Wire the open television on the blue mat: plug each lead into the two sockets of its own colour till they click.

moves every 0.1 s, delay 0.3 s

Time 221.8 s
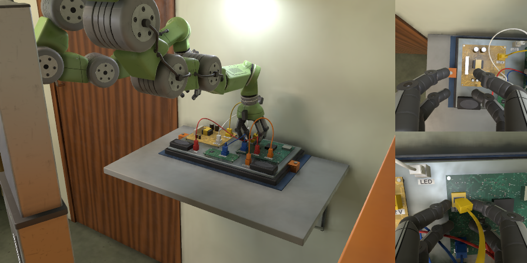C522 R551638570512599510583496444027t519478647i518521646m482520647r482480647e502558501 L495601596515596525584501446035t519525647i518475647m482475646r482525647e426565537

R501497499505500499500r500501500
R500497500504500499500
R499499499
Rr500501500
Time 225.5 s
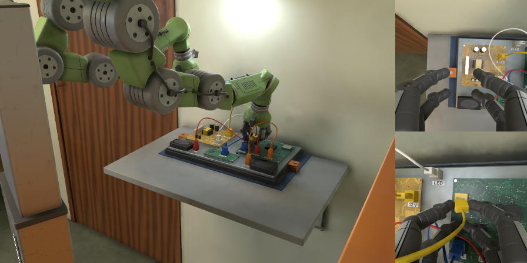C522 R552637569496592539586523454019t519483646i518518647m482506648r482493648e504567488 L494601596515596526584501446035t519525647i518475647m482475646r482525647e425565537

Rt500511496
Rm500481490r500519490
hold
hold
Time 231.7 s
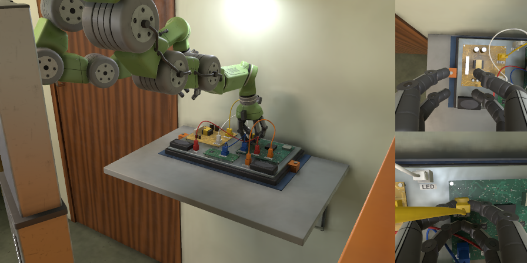C522 R552639572515598509583492445011t519489643i518516645m482504646r482495646e502559503 L494601596515596525584501446035t519525647i518475647m482475646r482525647e426566537

R501500497t499528483i500454468m500458462r500542463
Rt499508497i500480492m500488490r500513490
Rt500492503i500503501m500514500r500487500
Rt500490503i500506502m500517501r500484501
Rt500491502i500508501
Rr500490501
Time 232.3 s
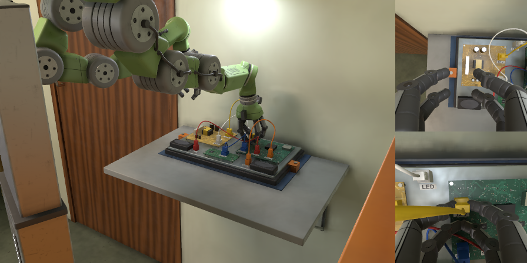C522 R552639572515598509583492445012t518487644i518516645m482504646r482495646e502559503 L494601596515596525584501446035t519525647i518475647m482475646r482525647e426565537

Rt500499500i500502500m500504500r500493501
R499499498t500501500
Rt500502500i500499500r500495501
hold
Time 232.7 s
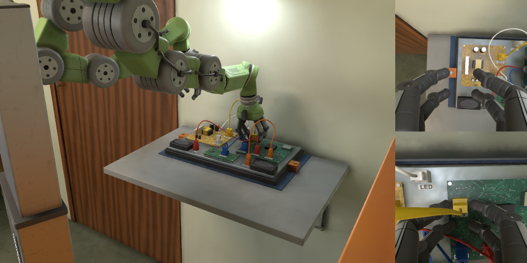C522 R553639572515598509583492445029t518477647i518522647m482520647r482482646e502559503 L495601596515596525584501446035t519525647i518475647m482475646r482525647e426566537

R500499498
hold
R500498498501500500500
R499495498502500501500
R499492498503500501500r500501500
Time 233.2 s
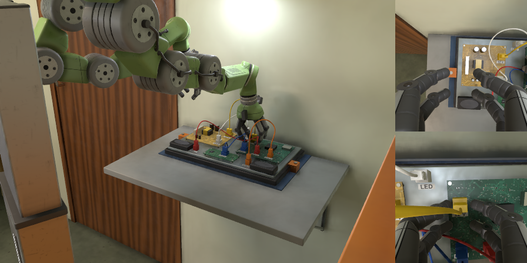C522 R552639572515598509583492445027t518479647i518522647m482521647r482478646e502559503 L494601596515596526584501446035t519525647i518475647m482475646r482525647e426565537

R499491497504499501500r500502500
R499490497505499501500
R500490497505500501500
R500491498504500501500r500501500
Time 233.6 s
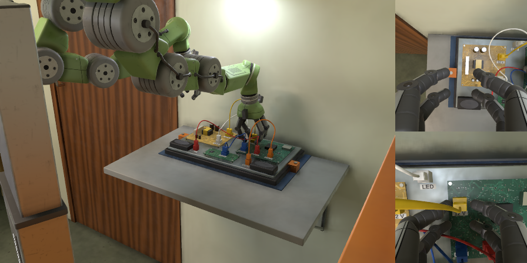C522 R553637572514598511583494445027t518479647i518522647m482522647r482476647e502560501 L494601596515596525584501446035t519525647i518475647m482475646r482525647e426566537

R499494498
R499497498501500501500
hold
hold
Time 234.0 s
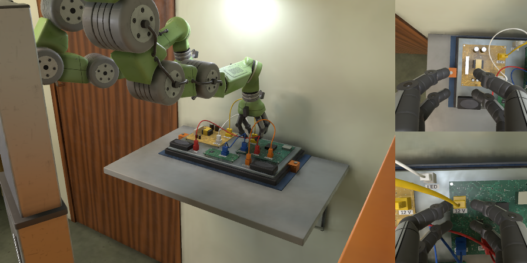C522 R553633572513598518583499445027t518479647i518522647m482522647r482478647e501562497 L494601596515596526584501446035t519525647i518475647m482475646r482525647e426565537

hold
R499499499t500506500i500495500m500495500r500505500
R498500500
Rt500506500i500495500m500495500r500505500
Rt500506500i500495500m500495500r500506500
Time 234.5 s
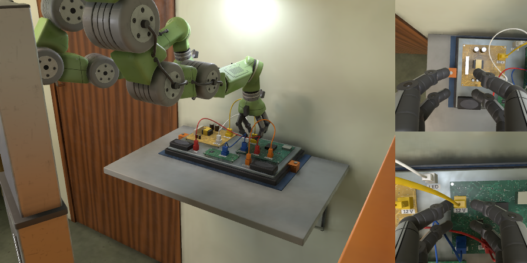C522 R552633571512598519583500445027t518479647i518522647m482522647r482478647e501563496 L494601596515596525584501446035t519525647i518475647m482475646r482525647e426566537

Rt500506500i500495500m500495500r500506500
R500500499t500504500i500495500m500495500r500506500
R499501499t500502499i500498499m500498499r500502499
R499501498t500507497i500490496m500491496r500510496
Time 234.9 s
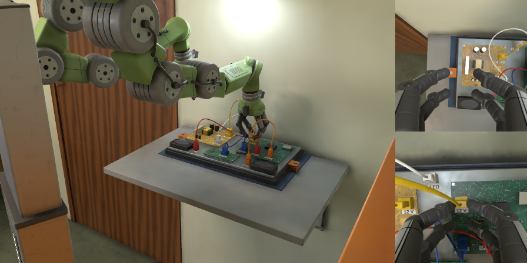C522 R552633572512598519583500445014t518486647i518516647m482516647r482484647e501562497 L494601596515596526584501446035t519525647i518475647m482475646r482525647e426566537

R499503497t500500499i500498500m500498500r500502500
R499504497t500499501r500500501
R498507497t500504499i500494498m500498499r500503499
R497509496t500510496i500486494m500488494r500513493
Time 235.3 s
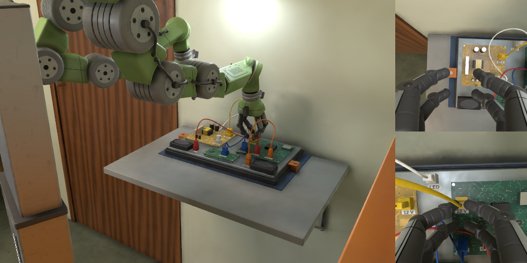C522 R552634572512598519583500445004t518491646i518511646m482510645r482490646e501563497 L494601596515596525584501446035t519525647i518475647m482475646r482525647e426566537

R497512496t500513494i500482492m500484492r500517491
R497514496t500511495i500484493m500489495r500512494
R497515495t500510496i500485494m500491496r500510496
R497516495i500486494r500509496
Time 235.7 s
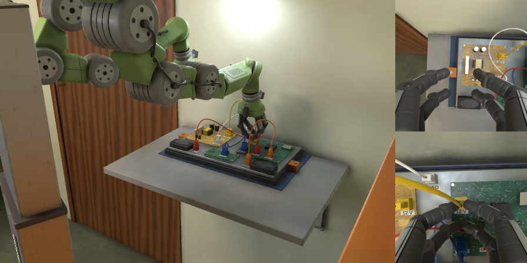C522 R552634572513597520583500445004t519492646i518511646m482507644r482494645e501563496 L494601596515596526584501446035t519525647i518475647m482475646r482525647e426565537

R497517495t500509496
R497518495m500492497
Rt500509496m500491496
Rt500511495i500482493m500488494r500513494
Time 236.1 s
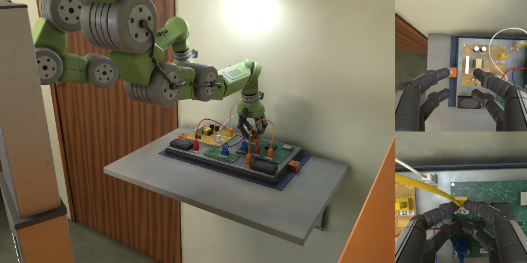C522 R552634572514597521583500445004t519492646i518511646m482506644r482495644e501564496 L494601595515595526584501446035t519525647i518475647m482475646r482525647e426566537

R497518494497500502500t500513494i500480491m500486493r500515492
Rt500514493i500478490m500484492r500516491
Rr500516491
R497516495t500514494r500516492
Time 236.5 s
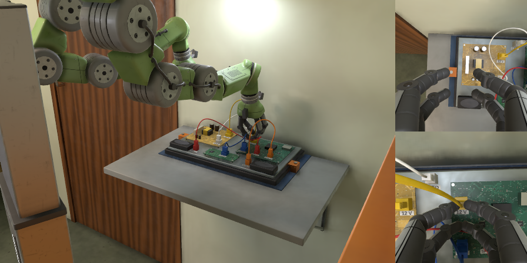C522 R552634572514597522583500445004t519492645i518512645m482506644r482495644e500564496 L494601595515595526584501446035t519525647i518475647m482475646r482525647e426566537

R498508497t500507497i500486495m500493496r500508496
R499500498t500493500i500502499m500508500r500492500
R500495499496500503500t500483501i500513501m500519502r500480502
R499488499495500503500t500481502i500516502m500519503r500480503
R498478498t500486501i500513502
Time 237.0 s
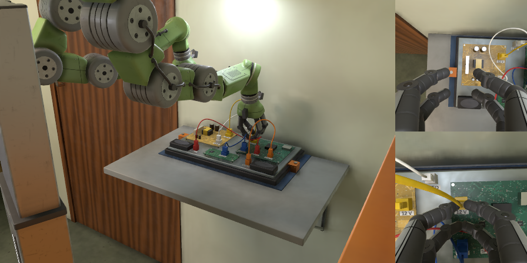C522 R552634572514597521583500445004t519492645i518512645m482506644r482495644e500564496 L494601596515595526584501446035t519525647i518475647m482475646r482525647e426566537

R497471497t500496500e501490502
R497465495499500501500i500501500e501491500
R497460494r500499500
R495458491499500501500
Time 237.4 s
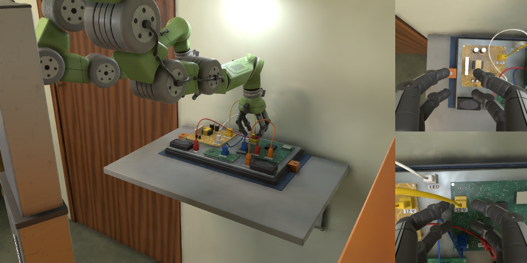C522 R552630572511598516583500445035t519474647i518525647m482524646r482476647e502560498 L495601596515596525584501446035t519525647i518475647m482475646r482525647e426566537

R493457488
R490458485499500501500
R488460481498500501500
R484464477
